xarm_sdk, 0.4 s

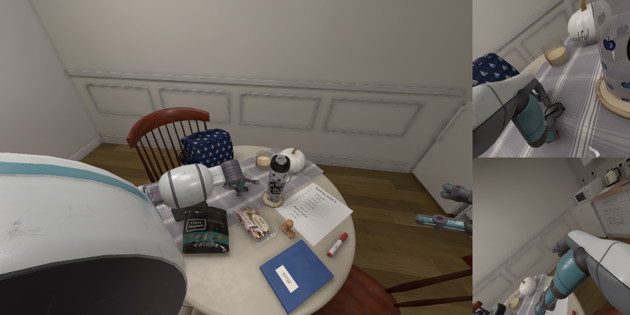R 702 -14 356, 11 92 -39, 99 -10 5, 119, tips 21 -14 152, 30 130 154, 6 130 155. L 579 554 2, 2 2 -100, -73 -68 -2, 13, tips 24 -34 134, 26 -80 135, 8 -54 84. Camera 165 67 714, 49 61 -63, 78 -62 0
right.set_servo_cartesian([701.9, -14.2, 355.7, 172.4, -67.1, 91.1])
right.set_gripper_position(850)
right.move_thumb(21.3, -13.5, 151.9)
right.move_index(29.9, 129.6, 153.6)
right.move_middle(5.7, 130.2, 154.5)
left.set_servo_cartesian([578.6, 553.7, 1.9, -178.7, 0.0, -47.1])
left.set_gripper_position(91)
left.move_thumb(24.2, -33.9, 133.7)
left.move_index(26.5, -79.7, 135.5)
left.move_middle(8.4, -54.2, 83.9)

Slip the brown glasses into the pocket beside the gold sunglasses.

right.set_servo_cartesian([701.8, -14.2, 355.9, 172.4, -67.1, 91.1])
left.set_servo_cartesian([571.8, 560.5, 39.3, -178.7, 0.0, -47.1])
left.set_gripper_position(0)
left.move_thumb(24.7, -36.2, 132.6)
left.move_index(27.0, -76.5, 134.4)
left.move_middle(8.4, -54.2, 83.7)
